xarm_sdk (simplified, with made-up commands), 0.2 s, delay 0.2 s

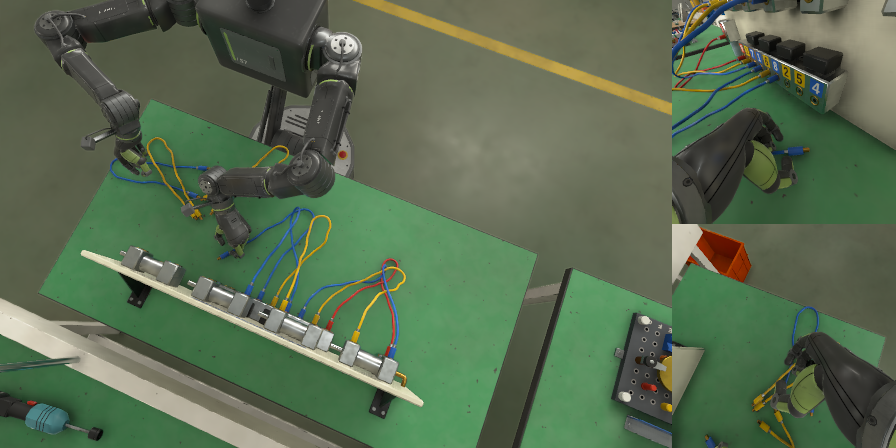R 484 -177 999, 39 52 -76, 1 -83 -56, 14, tips 17 26 107, 18 68 108, 6 44 74, -10 41 66, -21 39 59. L 568 85 876, 47 -16 -87, -34 -94 -1, 14, tips 17 -26 106, 17 -68 108, 7 -43 74, -10 -40 66, -22 -39 59. Base. Camera 653 462 2110, -22 -9 -97, -39 92 0
right.set_servo_cartesian([483.8, -176.8, 999.0, -143.5, -19.0, -12.9])
right.set_gripper_position(127)
right.move_thumb(17.2, 26.3, 106.9)
right.move_index(17.5, 67.7, 107.7)
right.move_middle(6.1, 43.6, 74.4)
right.move_ring(-9.7, 40.5, 65.9)
right.move_little(-21.4, 38.6, 59.3)
left.set_servo_cartesian([568.4, 85.3, 875.9, -179.2, -29.5, -20.4])
left.set_gripper_position(128)
left.move_thumb(17.3, -26.1, 106.4)
left.move_index(17.2, -67.8, 107.5)
left.move_middle(6.5, -43.3, 74.2)
left.move_ring(-10.2, -40.1, 66.0)
left.move_little(-21.7, -38.5, 59.0)
base.move(0.0, 0.0, 0.0)

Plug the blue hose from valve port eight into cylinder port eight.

right.set_servo_cartesian([483.9, -176.8, 999.1, -143.5, -19.0, -12.9])
right.set_gripper_position(131)
right.move_thumb(17.2, 26.3, 106.8)
right.move_middle(6.0, 43.6, 74.6)
right.move_ring(-9.8, 40.4, 65.8)
right.move_little(-21.2, 38.7, 59.4)
left.set_servo_cartesian([568.4, 85.0, 870.2, -179.6, -29.9, -20.5])
left.set_gripper_position(130)
left.move_thumb(17.7, -25.5, 106.4)
left.move_index(17.1, -68.2, 107.6)
left.move_middle(6.5, -43.3, 74.3)
left.move_ring(-10.2, -40.1, 65.7)
left.move_little(-21.2, -38.6, 58.7)
base.move(-0.1, 0.0, 0.0)
